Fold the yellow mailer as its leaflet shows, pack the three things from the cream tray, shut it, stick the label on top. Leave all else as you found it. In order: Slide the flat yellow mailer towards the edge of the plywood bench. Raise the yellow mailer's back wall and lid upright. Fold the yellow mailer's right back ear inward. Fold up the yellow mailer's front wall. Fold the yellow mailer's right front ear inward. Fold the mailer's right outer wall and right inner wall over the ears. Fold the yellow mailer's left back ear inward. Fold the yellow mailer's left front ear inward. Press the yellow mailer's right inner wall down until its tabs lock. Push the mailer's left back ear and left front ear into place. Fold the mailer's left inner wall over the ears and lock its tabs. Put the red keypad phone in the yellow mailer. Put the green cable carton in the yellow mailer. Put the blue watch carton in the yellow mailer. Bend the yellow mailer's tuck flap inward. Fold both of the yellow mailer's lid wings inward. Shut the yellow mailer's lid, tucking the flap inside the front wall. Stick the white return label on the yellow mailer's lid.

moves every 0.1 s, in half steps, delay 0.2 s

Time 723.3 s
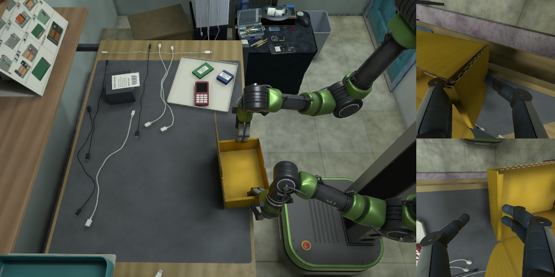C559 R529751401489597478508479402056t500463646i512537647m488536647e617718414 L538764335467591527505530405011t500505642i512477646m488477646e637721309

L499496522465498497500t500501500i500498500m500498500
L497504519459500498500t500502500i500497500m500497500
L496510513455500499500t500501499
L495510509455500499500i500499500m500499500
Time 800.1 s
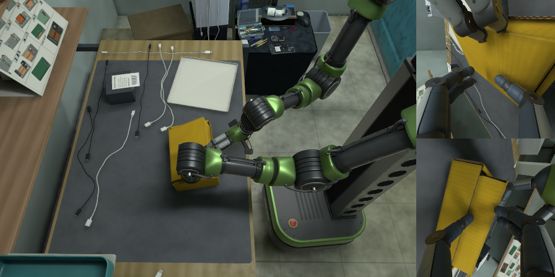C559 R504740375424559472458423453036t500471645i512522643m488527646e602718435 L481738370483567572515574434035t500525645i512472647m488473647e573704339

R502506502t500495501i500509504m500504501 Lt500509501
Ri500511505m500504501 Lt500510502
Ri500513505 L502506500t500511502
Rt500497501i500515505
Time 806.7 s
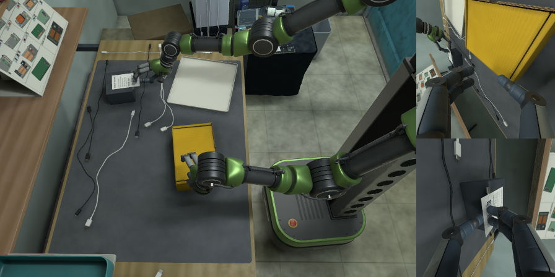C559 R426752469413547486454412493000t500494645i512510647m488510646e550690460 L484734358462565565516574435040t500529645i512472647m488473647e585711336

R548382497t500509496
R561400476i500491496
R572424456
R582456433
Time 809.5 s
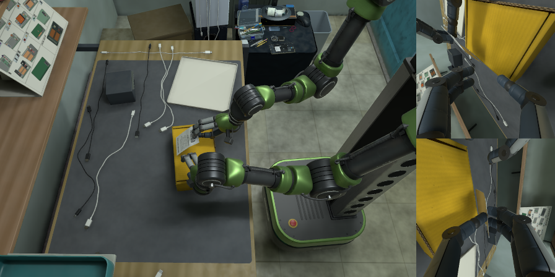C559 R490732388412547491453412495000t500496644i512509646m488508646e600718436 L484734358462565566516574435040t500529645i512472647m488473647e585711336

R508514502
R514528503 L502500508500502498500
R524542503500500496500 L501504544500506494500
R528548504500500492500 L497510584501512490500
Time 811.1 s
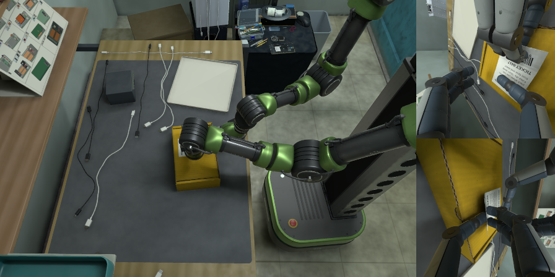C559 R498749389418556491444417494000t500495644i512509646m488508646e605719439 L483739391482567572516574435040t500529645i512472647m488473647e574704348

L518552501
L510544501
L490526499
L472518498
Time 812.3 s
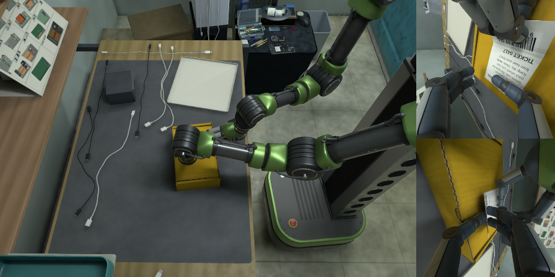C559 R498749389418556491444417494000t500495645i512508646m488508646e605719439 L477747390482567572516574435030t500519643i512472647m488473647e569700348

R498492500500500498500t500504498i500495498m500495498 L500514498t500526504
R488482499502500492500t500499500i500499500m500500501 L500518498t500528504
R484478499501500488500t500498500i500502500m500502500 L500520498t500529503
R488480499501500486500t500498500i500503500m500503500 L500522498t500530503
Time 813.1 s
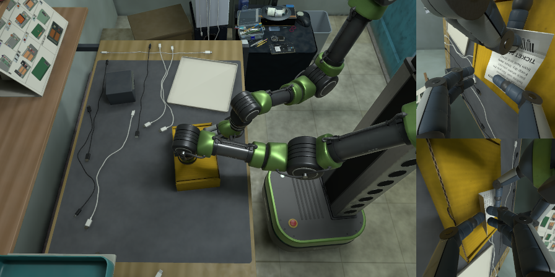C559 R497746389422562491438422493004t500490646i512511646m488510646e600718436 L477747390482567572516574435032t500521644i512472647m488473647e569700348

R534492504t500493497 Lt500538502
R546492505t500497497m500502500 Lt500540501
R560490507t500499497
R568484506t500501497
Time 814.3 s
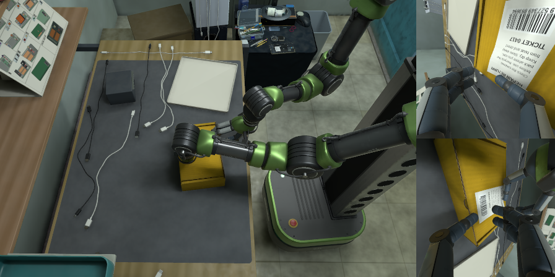C559 R509744390426567492434426493024t500479645i512519647m488519646e606719440 L476746390481567572516574435036t500525644i512472647m488473647e568699348

R496502498
R494504498
hold
hold
hold
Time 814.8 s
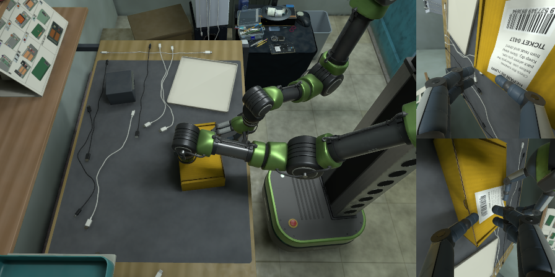C559 R509744390426567492433426493023t500479646i512519647m488519646e606719439 L476746391481567572516574435036t500525644i512472647m488473647e568699348

R484486499500496498500
R468472498500490498500
R450474497500486498500
R438488494500484498500
R431506492502484496500
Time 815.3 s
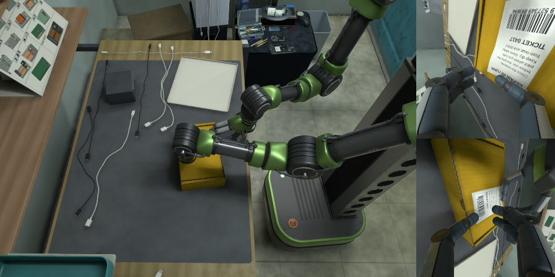C559 R507742390427567490433426491023t500479646i512519647m488519646e604719438 L476746391481567572516574435036t500525644i512472647m488473647e568699348

R433516490502484496500
R443532491502484496500
R455546493500484498500
R472546498
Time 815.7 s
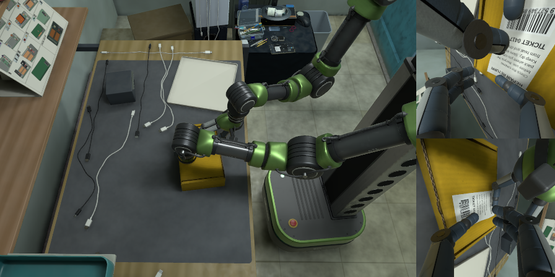C559 R496741389429569484433427485023t500479646i512519647m488519646e595717435 L476746391481567572516574435036t500525644i512472647m488473647e568699348

R490538499
R510522501
R526516502
R536512504t500493502
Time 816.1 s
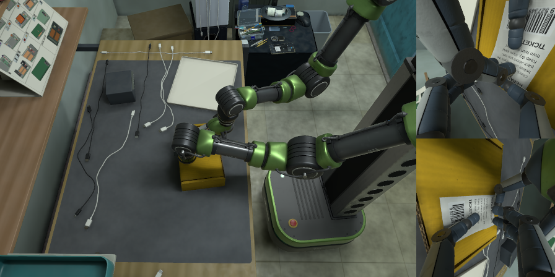C559 R491748388431569479434428480020t500482645i512519647m488519646e592716434 L476746391481567572516574435036t500526644i512472647m488473647e568699348

R542510506t500490503
R544508505t500488503
R542508506t500487503 L504524498
R530510504t500485504 L504500498
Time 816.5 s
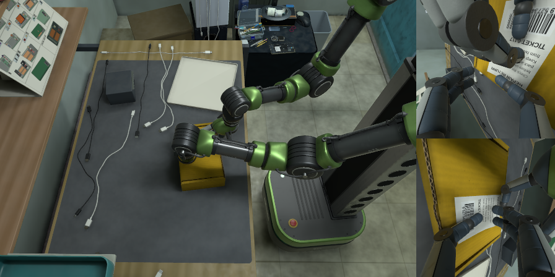C559 R495749388431569478434427480016t500487643i512519647m488519646e596717436 L476746391481567572516574435036t500525644i512472647m488473647e568699348

Rt500485504 L504476498
Rt500484504 L504474496
R508510502502500498500t500483504
Rt500481504 Lt500518499
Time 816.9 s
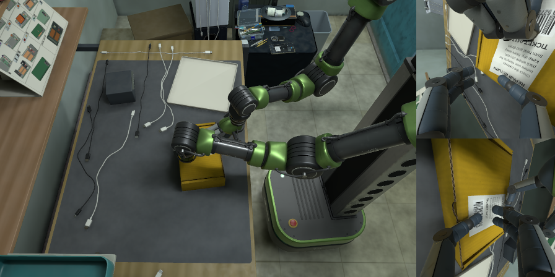C559 R500749389431569478434427480017t500485643i512519647m488519646e600718438 L476744391482567572516574435045t500534646i512472647m488473647e568699348

R508510502t500480504 Lt500511500
Rt500479504 Lt500507500
Rt500479505 Lt500503500
Rt500478505 Lt500500501
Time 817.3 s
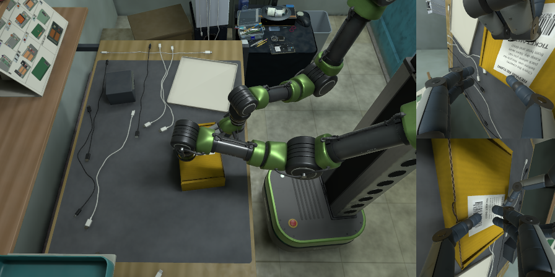C559 R500748389431569478434427480018t500484644i512519647m488519646e600719438 L476741391482567572516574435056t500546647i512472647m488473647e568699348

Rt500477505 Lt500498500
Rt500477504 Lt500496500
Rt500477504 Lt500494500
Rt500476504 Lt500492500
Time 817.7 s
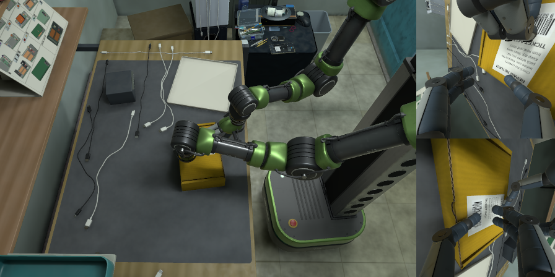C559 R500748389431569478434427480020t500482645i512519647m488519646e600718438 L477742390482567572516574435053t500542647i512472647m488473647e569700348

Rt500475504 Lt500491499
Lt500492499
Rt500474504 L502496500t500494499
L502478500
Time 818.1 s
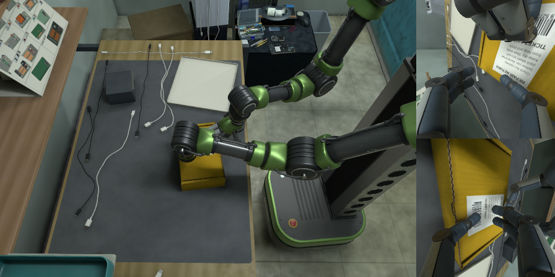C559 R500748389431569478434427480020t500482645i512519647m488519646e600718438 L477742390482567572516574435044t500533647i512472647m488473647e569700348

Rt500473503 L502458500
L514460505500510500500
Rt500472503 L533480512500522500500
L543506516500532500500
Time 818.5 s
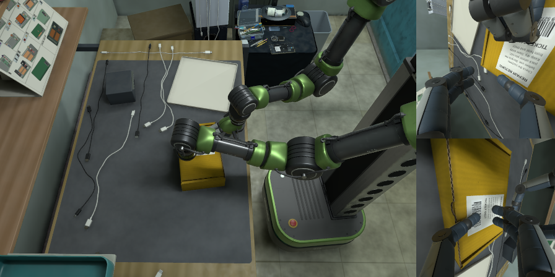C559 R500748389430569478435427480021t500481645i512519647m488519646e600718438 L477738390482567572516574435040t500529646i512472647m488473647e569700348

Rt500472503 L541522518500534500500
L531536514500526500500
Rt500471503 L521544511500516500500
L512546507
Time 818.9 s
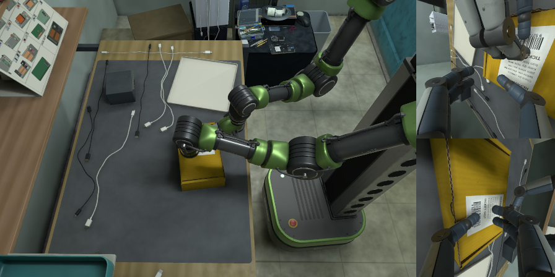C559 R500748389430568478435427480022t500481645i512519647m488519646e600718438 L483739393495567574505574433040t500529646i512472647m488473647e570700348

Rt500471503 L504540508
L491528511
Rt500470503 L477514513
L467510518t500505501
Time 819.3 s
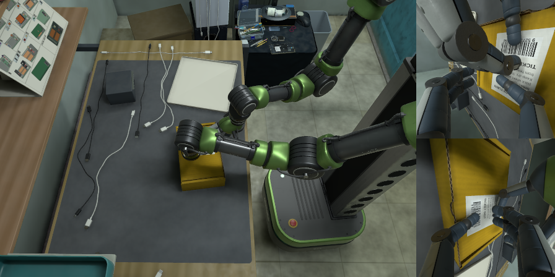C559 R500748389430568478435427480022t500480645i512519647m488519646e600718438 L485746394498567574502574433036t500526645i512472647m488473647e571701349

L463502520t500508501
L471468512t500509502
Rt500470503 L478428503500500500500t500511502
L488426499
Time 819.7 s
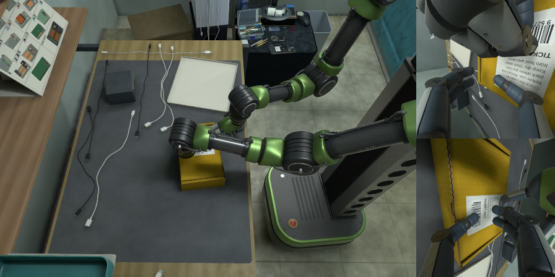C559 R500747389430568478435427480023t500480645i512519647m488519646e600718438 L480746397498567574502574433034t500524644i512472647m488473647e566697350

L496450498t500500499
Lt500497500
hold
Lt500498500
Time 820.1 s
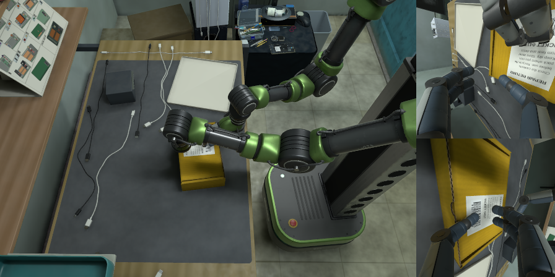C559 R500747389430569478434427480023t500480645i512519647m488519646e600718438 L478736397498567574502574433042t500532645i512472647m488473647e563694351

hold
R506500504t500461500i500508500m500508500 L503486488500500502500t500507500i500492500m500492500
R502462502t500451497i500516500m500516500 L512458463498500506500t500516500i500484500m500484500
R501428512500500500500t500445494i500523500m500524500 L522442433499500512500t500523500i500477500m500476500
R498412532500500508500t500447490i500527500m500527500 L535446408499500514500t500520500i500480500m500479500
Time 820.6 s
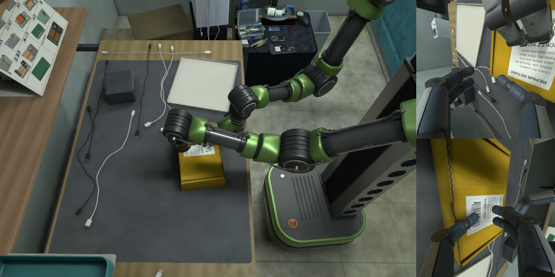C559 R500747389431569478434427480026t500478645i512521647m488521646e600718438 L478736396498567574501574433042t500530646i512471647m488471647e563694351

R494412560499500516500t500463489i500522500m500521500 L544460393499500516500
R491426591497500522500t500488496m500513500 L550470389499500516500
R488440609497500524500t500518506 L551476387499500516500
R485452619497502524500t500526508 L551478387497502514500
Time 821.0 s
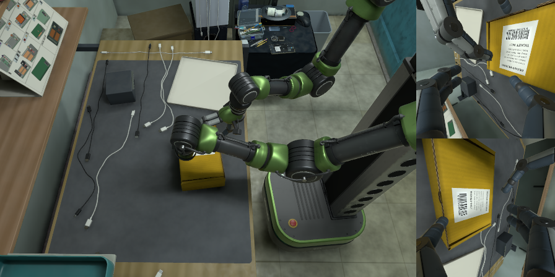C559 R499734393429566478437425480111t500420639i512548647m488548647e599718438 L482727383493568573496573432088t500553646i512448647m488448647e570701345

R483454621497502524500t500523506 L551480387497502514500
R481454621497502524500 L549480385497500514500
R486462603497500520500 L549480385499500514500
R492476565499500514500 L551480385499500514500
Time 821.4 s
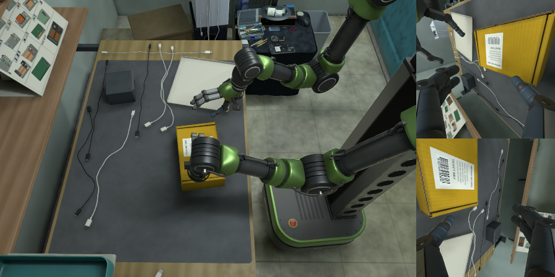C559 R496724412420556477448417481098t500439645i512554647m488554647e604720444 L491723363487568573489572431092t500555646i512446647m488446647e579707337

R500490528 L544482403499500512500
Rt500501500 L529490440498500508500
hold
L504500496
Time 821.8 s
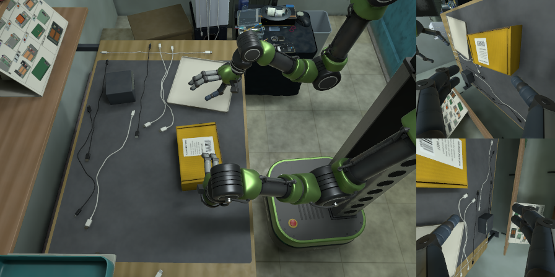C559 R494719426415548476456412482093t500444645i512554647m488554647e608720447 L499720344481567572483570431092t500555646i512446647m488446647e587711330

hold
hold
R502498500 L502498500
hold
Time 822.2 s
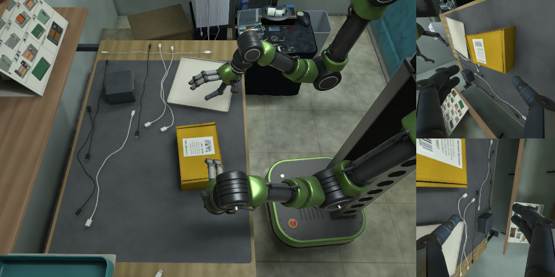C559 R494719426415547476456412482092t500444645i512554647m488554647e608720447 L500719341480567572482569430092t500555646i512446647m488446647e588712329

hold
R504496502
R506496502
hold
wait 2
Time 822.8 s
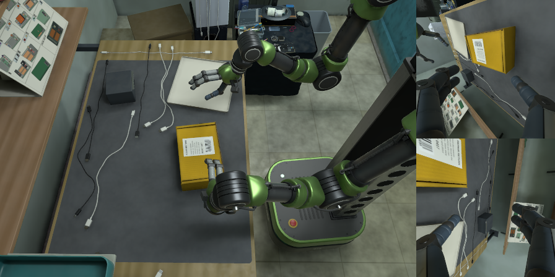C559 R494719426415547476456412482092t500444645i512554647m488554647e608720447 L500719340480567572482569430092t500555646i512446647m488446647e588712329

hold
hold
hold
hold
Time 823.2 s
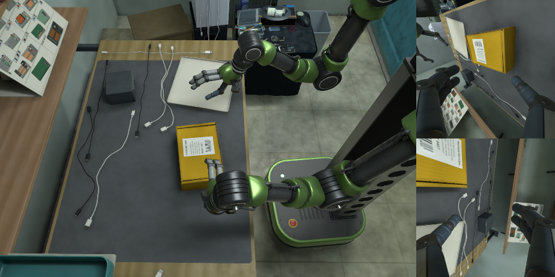C559 R494719426415547476456412482092t500444645i512554647m488554647e608720447 L500719340480567572482569430092t500555646i512446647m488446647e588712329

hold
hold
hold
hold
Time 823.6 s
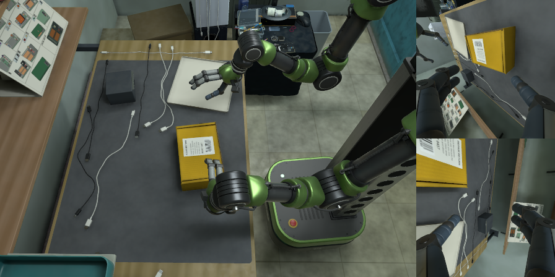C559 R494719426415547476456412482092t500444645i512554647m488554647e608720447 L500719340480567572482569430092t500555646i512446647m488446647e588712329

done
